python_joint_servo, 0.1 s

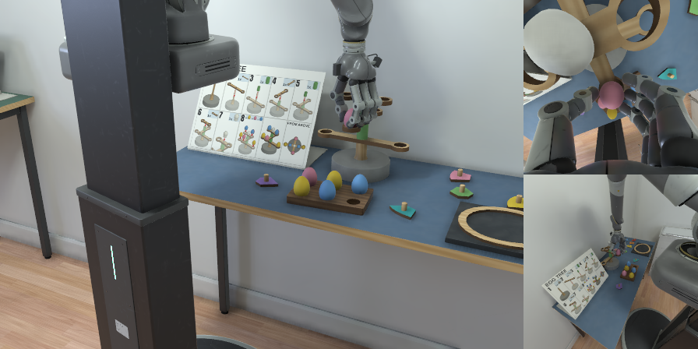R joints -13 50 -32 110 34 38 48, 549 -125 195, -1 -3 -100, -26 -96 3, 43, tips 0 -33 176, 30 27 177, 0 34 179, -30 28 177. Torso joints 936. Base. Camera -738 -926 668, 69 61 -39, 66 -75 -1
arm.servo_j([-0.226, 0.879, -0.558, 1.913, 0.591, 0.672, 0.833])
arm.gripper.move(0.043)
arm.move_thumb(0.000, -0.033, 0.176)
arm.move_index(0.030, 0.027, 0.177)
arm.move_middle(0.000, 0.034, 0.179)
arm.move_ring(-0.030, 0.028, 0.177)
torso.move(0.936)
base.move(0.000, 0.000, 0.000)

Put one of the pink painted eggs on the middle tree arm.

arm.gripper.move(0.053)
arm.move_thumb(0.000, -0.040, 0.176)
arm.move_index(0.030, 0.036, 0.178)
arm.move_middle(0.000, 0.039, 0.179)
arm.move_ring(-0.030, 0.037, 0.178)
